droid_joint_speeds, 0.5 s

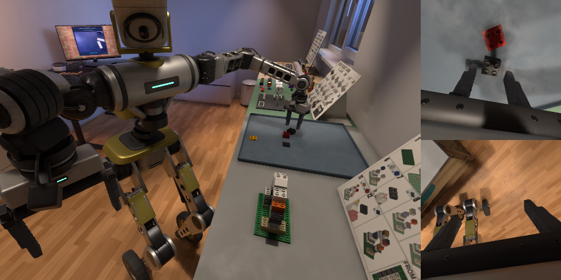R joints -11 116 18 123 115 -81 37, 332 -327 225, 0 0 -100, 0 -100 0, 110. L joints 87 101 -103 85 92 -74 -112, 276 611 52, 0 0 -100, -99 12 0, 48. Torso joints 327. Base. Camera 641 -339 520, -60 61 -51, 71 70 1

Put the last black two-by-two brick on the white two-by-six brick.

[0.00, 0.00, 0.00, 0.00, 0.00, 0.00, 0.00, 0.00, -0.05, -0.04, -0.08, -0.04, 0.03, 0.13, -0.01, 0.57, 0.000, 0.000, 0.000, 0.000]
